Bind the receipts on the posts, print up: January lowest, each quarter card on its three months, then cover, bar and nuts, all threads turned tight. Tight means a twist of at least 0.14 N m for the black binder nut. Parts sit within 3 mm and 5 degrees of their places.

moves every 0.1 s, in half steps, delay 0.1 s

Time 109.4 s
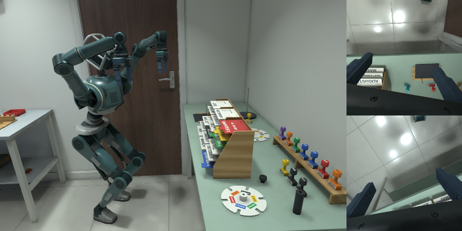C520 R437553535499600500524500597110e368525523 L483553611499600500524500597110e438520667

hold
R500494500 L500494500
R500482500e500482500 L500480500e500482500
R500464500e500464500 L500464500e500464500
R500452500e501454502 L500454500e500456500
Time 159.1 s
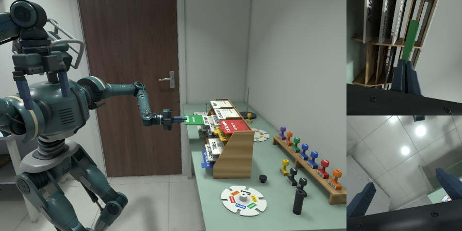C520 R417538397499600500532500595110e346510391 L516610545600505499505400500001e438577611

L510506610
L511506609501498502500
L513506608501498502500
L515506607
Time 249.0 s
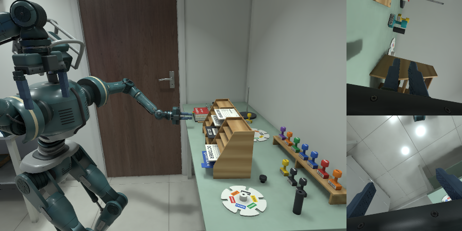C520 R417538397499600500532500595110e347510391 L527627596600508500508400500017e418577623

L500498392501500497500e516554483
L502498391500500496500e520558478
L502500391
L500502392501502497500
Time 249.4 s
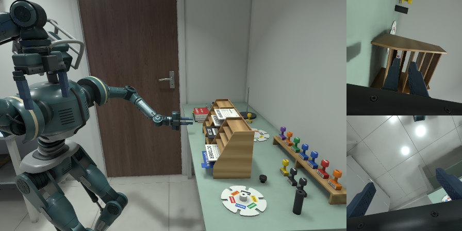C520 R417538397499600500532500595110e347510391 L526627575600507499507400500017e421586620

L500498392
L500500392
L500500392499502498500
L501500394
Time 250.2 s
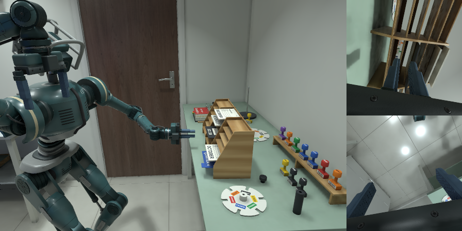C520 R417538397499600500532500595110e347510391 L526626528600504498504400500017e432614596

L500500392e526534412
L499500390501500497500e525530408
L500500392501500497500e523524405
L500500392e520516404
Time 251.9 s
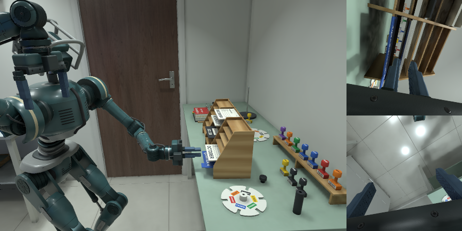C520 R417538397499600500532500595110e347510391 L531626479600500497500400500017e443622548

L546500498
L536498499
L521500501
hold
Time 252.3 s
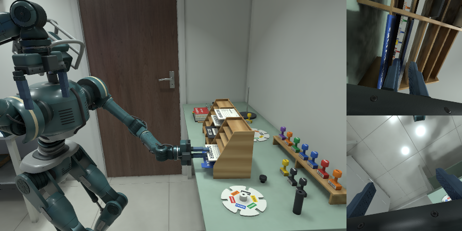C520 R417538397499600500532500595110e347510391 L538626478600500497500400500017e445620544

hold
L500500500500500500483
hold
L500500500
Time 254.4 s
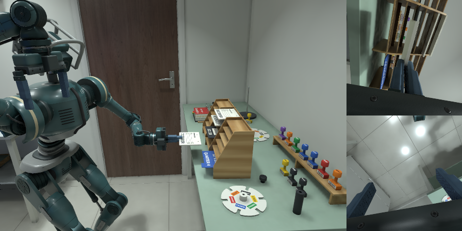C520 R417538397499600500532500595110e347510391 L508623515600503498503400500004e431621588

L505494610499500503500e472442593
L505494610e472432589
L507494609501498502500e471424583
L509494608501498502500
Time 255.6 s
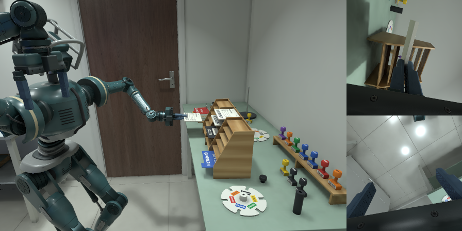C520 R417538397499600500532500595110e347510391 L517619583600507499507400500004e417573624

L526496606501498502500
L528496605501498502500
L528496607499498503500
L528496607499498503500
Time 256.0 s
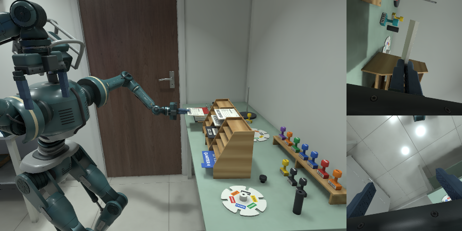C520 R417538397499600500532500595110e347510391 L524618606600508499508400500004e417563624

L527494608499498503500
L528494605499498503500
L528494605
L528496602
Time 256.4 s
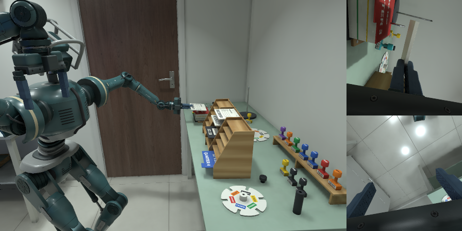C520 R417538397499600500532500595110e347510391 L530617629599511500511401500004e417564624

L526498594501500502500
L524502580499498503500
L522508552
L524512524
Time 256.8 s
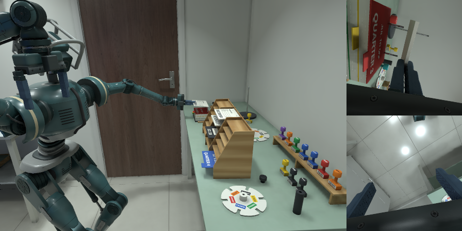C520 R417538397499600500532500595110e347510391 L537617648599512500512401500004e419578622

L517510507
hold
hold
hold
hold
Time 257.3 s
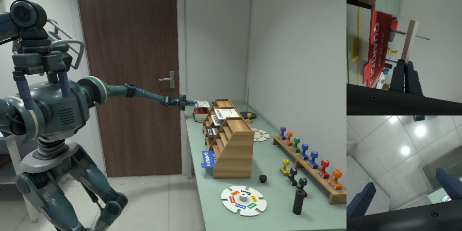C520 R417538397499600500532500595110e347510391 L539619649599512501512401500004e421582621

L499502498
L499504498
L500508500
L500510500
L500510500
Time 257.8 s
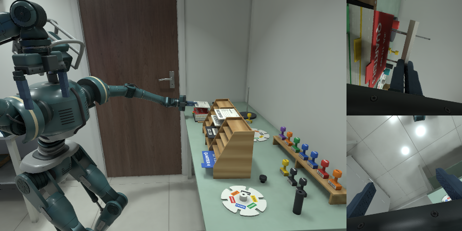C520 R417538397499600500532500595110e347510391 L539620649599512501512401500004e422582621

hold
hold
hold
L500512500
L500524500
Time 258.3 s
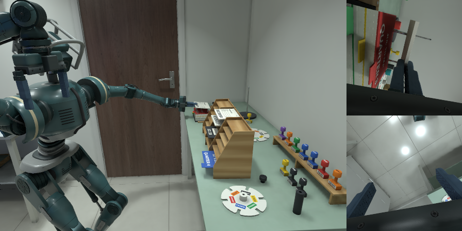C520 R417538397499600500532500595110e347510391 L539621649599512501512401500004e422583620

L500532500
L500530500501500502510
L502518499
L500506500500500500500
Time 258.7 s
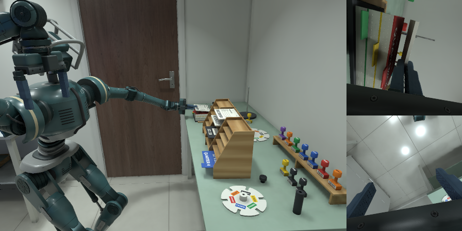C520 R417538397499600500532500595110e347510391 L539627649599512500512401500005e424587618

L500500500
hold
hold
hold
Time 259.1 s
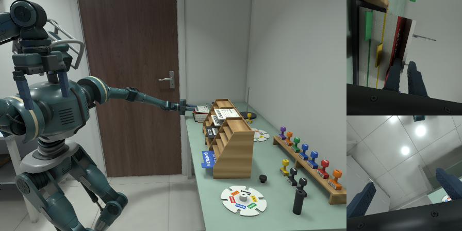C520 R417538397499600500532500595110e347510391 L539627649599512500512401500014e424588618

L485498501
L468496499
L453490488e466442531
L451486471499502498503
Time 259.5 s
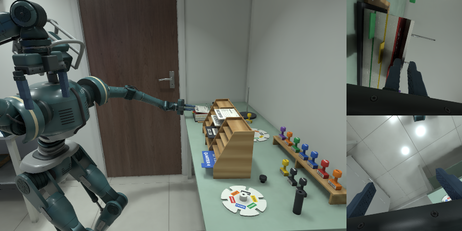C520 R417538397499600500532500595110e347510391 L534627648599512500512401500014e421585620

L469486444
L492484419501500497500
L506482402501500497500
L509480396
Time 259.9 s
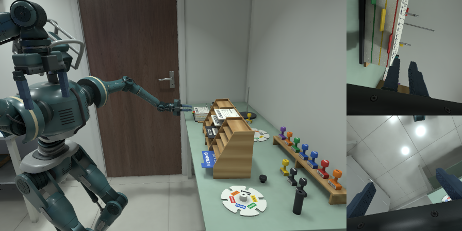C520 R417538397499600500532500595110e347510391 L529624635599511500511401500017e417571624

L510478393498500496500
L512478392500502496500
L512482392
L511480395501502497500
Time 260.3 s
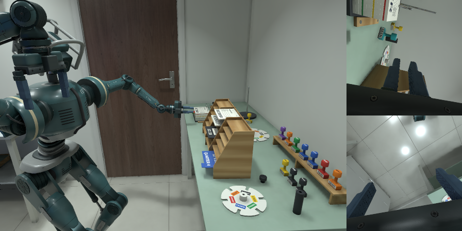C520 R417538397499600500532500595110e347510391 L530619612600509500509400500017e417568624

L511480395500500496500
L511480395
L511480395501502497500
L511480395501502497500
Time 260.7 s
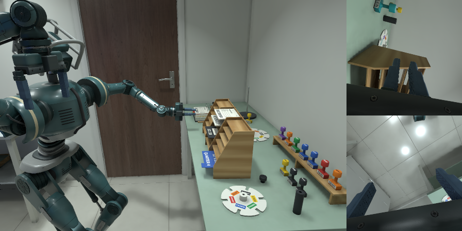C520 R417538397499600500532500595110e347510391 L532615589600507499507400500017e418577623

L511480395501502497500
L510480393501502497500
L510482393500500496500
L511482395500500496500
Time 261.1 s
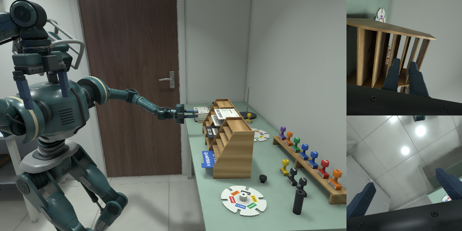C520 R417538397499600500532500595110e347510391 L534611566600505498505400500017e424591617

L509480396e546550445
L509480396501502497500
L510480393
L511482395501502497500
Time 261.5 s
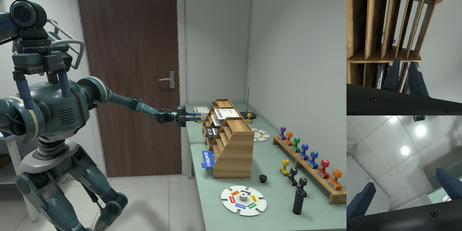C520 R417538397499600500532500595110e347510391 L536606540600502498502400500017e435605601

L510482398500500496500
L508484406
L506486429
L505492457499502498500
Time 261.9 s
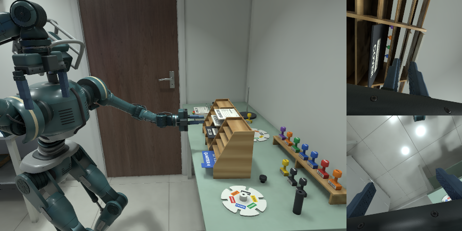C520 R417538397499600500532500595110e347510391 L537603521600500498500400500017e443612585

L503496480
hold
hold
hold
L515502499
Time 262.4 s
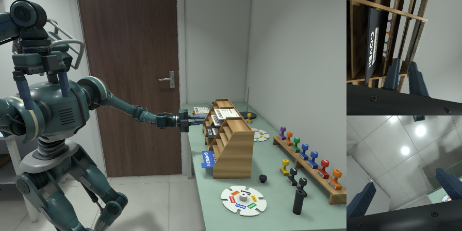C520 R417538397499600500532500595110e347510391 L538602518600500497500400500017e444612583

L531502500
L545500499e519488481
L551500498501500502500e523484479
L546500498
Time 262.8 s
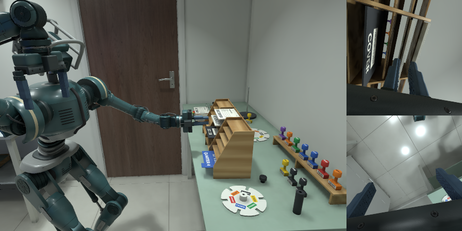C520 R417538397499600500532500595110e347510391 L544603518600500497500400501017e446611580

L536500499
L521500501
hold
hold
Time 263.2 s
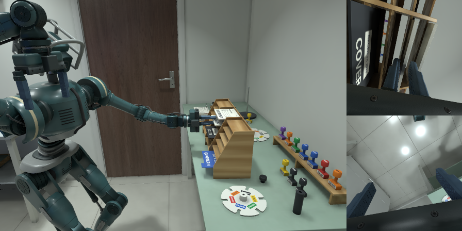C520 R417538397499600500532500595110e347510391 L552603517600500497500400500017e449610576

L498500501500500500483
hold
L500500500
hold
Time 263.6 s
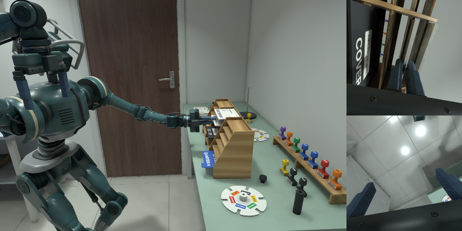C520 R417538397499600500532500595110e347510391 L551603517600500497500400500005e449610576

hold
hold
L486496503
L468494503
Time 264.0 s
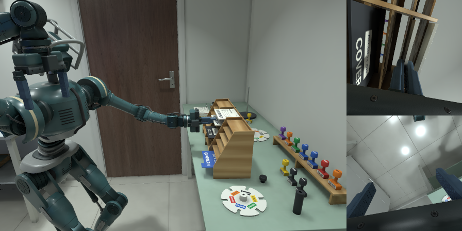C520 R417538397499600500532500595110e347510391 L551603517600501497501400500004e449610576

L438494503
L414496504
L401496504
L399496510e465506545
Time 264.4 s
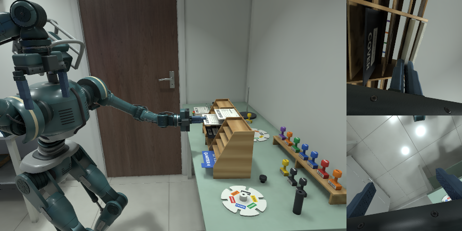C520 R417538397499600500532500595110e347510391 L536602518600501497501400500004e444611583

L412498530e463494555
L432504556e457482570
L459508582500498500500e454464580
L482510600501498502500
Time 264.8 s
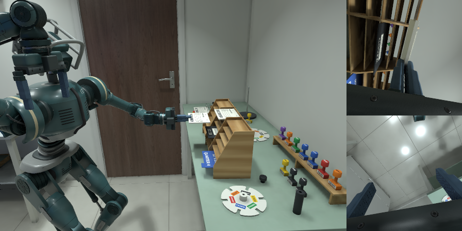C520 R417538397499600500532500595110e347510391 L520602527600501497501400500004e436610595

L493512607
L494514607499500503500
L496512606499498503500
L499512606500498504500
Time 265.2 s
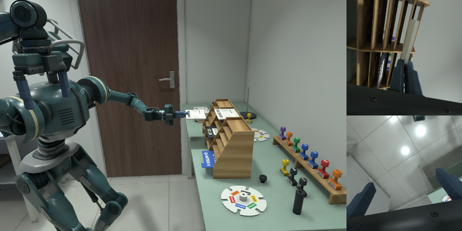C520 R417538397499600500532500595110e347510391 L518604550600503497503400500004e426596613

L502512607
L502512607
L505514605499498503500
L507514605500498504500
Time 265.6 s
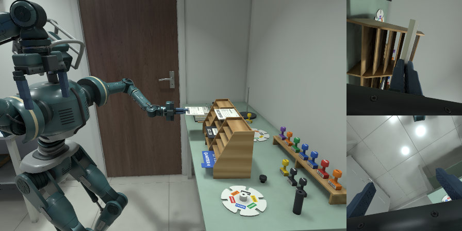C520 R417538397499600500532500595110e347510391 L519607573600505498505400500004e418574623

L511514604
L512514606499500503500
L517514606499498503500
L519512607500498504500
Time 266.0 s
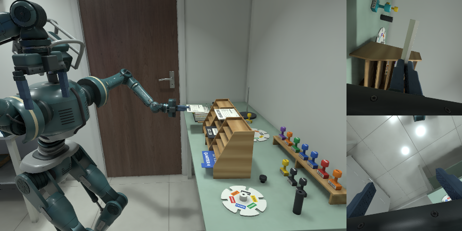C520 R417538397499600500532500595110e347510391 L522610596600507498507400500004e416559624

L522512603
L523512605499498503500
L525514604499498503500
L527512603499498503500
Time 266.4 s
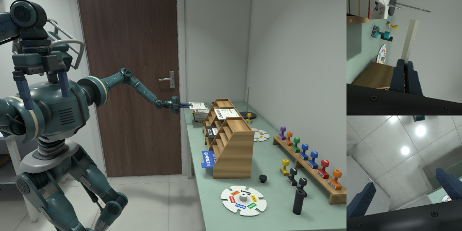C520 R417538397499600500532500595110e347510391 L527613619600509499509400500004e416558624

L527512603
L526512602499498503500
L525512591
L523514576501498502500
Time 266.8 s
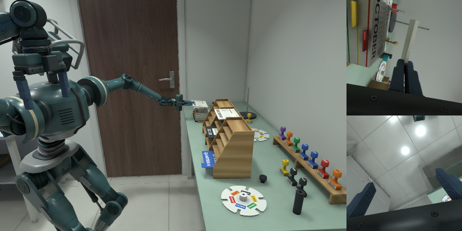C520 R417538397499600500532500595110e347510391 L534615640599511500511401500004e417568624

L524516546
L523516522
L514510506
hold
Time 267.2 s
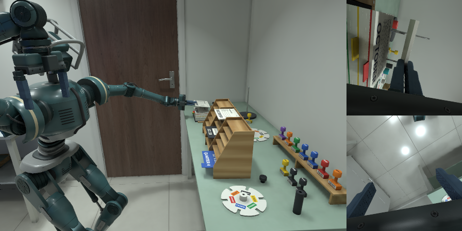C520 R417538397499600500532500595110e347510391 L539619649599512500512401500004e421581621

hold
hold
L499498498
L498500496
L499502498
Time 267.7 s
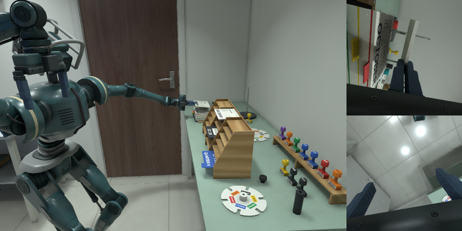C520 R417538397499600500532500595110e347510391 L539619649599512500512401500004e421582621

L500506500
L500510500
L500510500
hold
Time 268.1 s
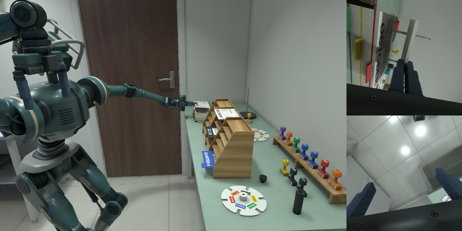C520 R417538397499600500532500595110e347510391 L539620648599512500512401500004e421582621

hold
hold
L499512498
L499522498
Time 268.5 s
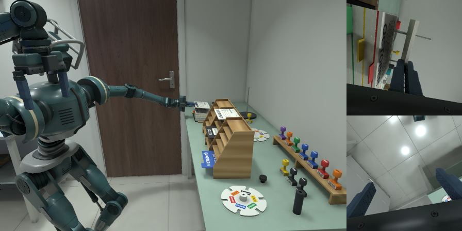C520 R417538397499600500532500595110e347510391 L539621649599512500512401500004e421583620

L500526500
L500524500500500500510
L502516499
hold
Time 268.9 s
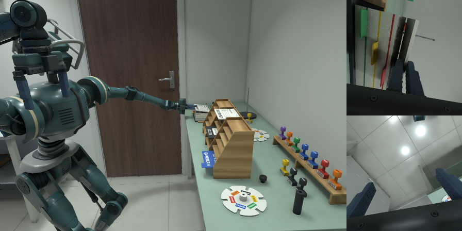C520 R417538397499600500532500595110e347510391 L539626648599512501512401500014e423587619

hold
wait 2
L485498501
L468494499e475462522
L453490488
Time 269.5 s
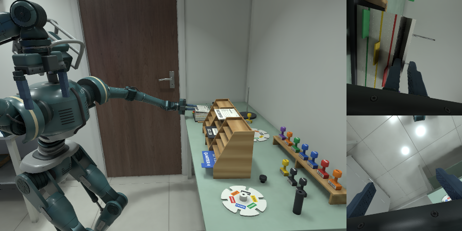C520 R417538397499600500532500595110e347510391 L536626648599512501512401500014e420584621

L451486471500500500503
L471482443
L494478420499500498500
L508478403498502496500
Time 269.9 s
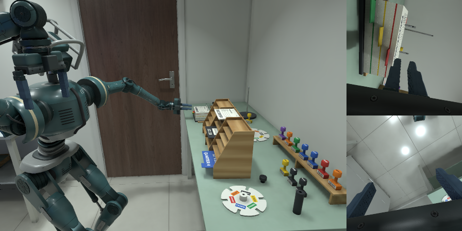C520 R417538397499600500532500595110e347510391 L529623640599512501512401500014e417569624

L514476396500502496500
L514474393
L514472393501500497500
L514474396501502497500
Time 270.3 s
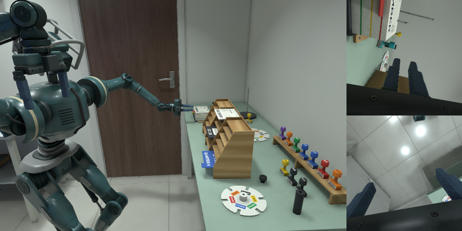C520 R417538397499600500532500595110e347510391 L530619620600510500510400500017e417566624

L514476396501502497500
L514476396500502496500
L515474395
L515474395501500497500
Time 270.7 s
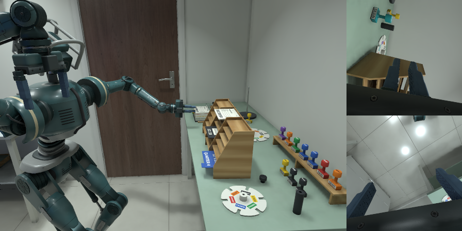C520 R417538397499600500532500595110e347510391 L533613598600507499507400500017e418572624

L514474396501500497500
L514476396501502497500
L514476396501502497500
L513476394501500497500
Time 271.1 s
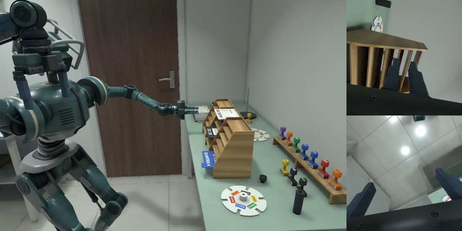C520 R417538397499600500532500595110e347510391 L535608575600506499506400500017e422586619

L514474396500500496500
L515476395e551548442
L515476395501502497500
L513474394501502497500
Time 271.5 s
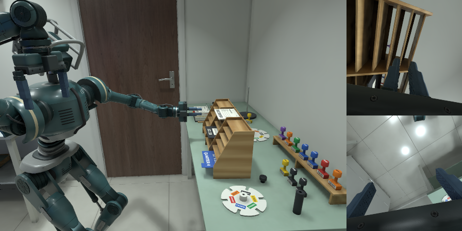C520 R417538397499600500532500595110e347510391 L538603552600504498504400500017e432599608

L514476396501502497500
L514476401500500496500
L513478408
L508484428
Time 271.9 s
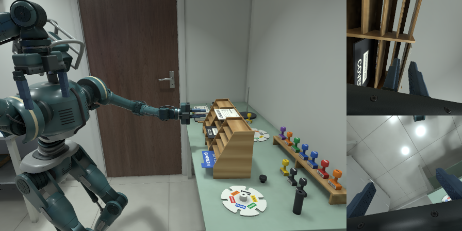C520 R417538397499600500532500595110e347510391 L541597527600501498501400500017e445608587

L504490455499502498500
L503496480
hold
L500500500
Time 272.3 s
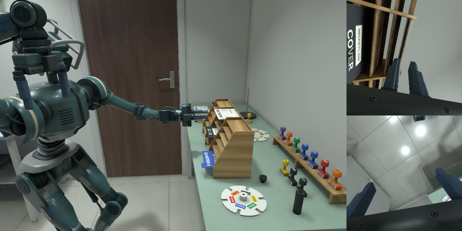C520 R417538397499600500532500595110e347510391 L542595518600500497500400500017e447609581

hold
L503500501
L516500501
L531500500
L545500499
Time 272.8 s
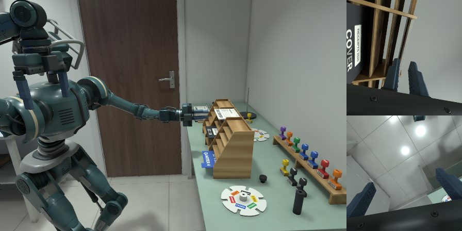C520 R417538397499600500532500595110e347510391 L543595518600500497500400500017e447609581

L551500498
L546500498
L536500499
L521500501
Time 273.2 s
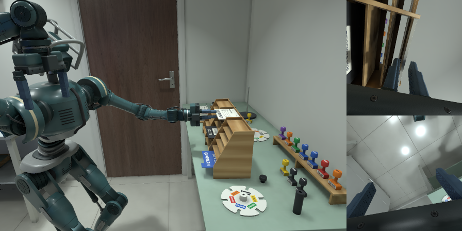C520 R417538397499600500532500595110e347510391 L553595518600500497500400500017e451607576

hold
hold
L498498501501500502483
L500500500
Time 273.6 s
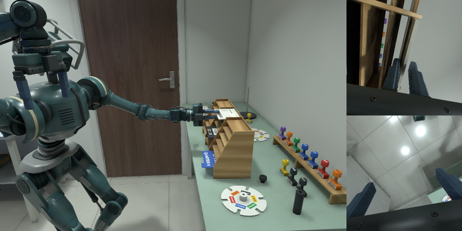C520 R417538397499600500532500595110e347510391 L556595518600500497500400500017e451607574

L500500500500500500500
hold
hold
L500498500
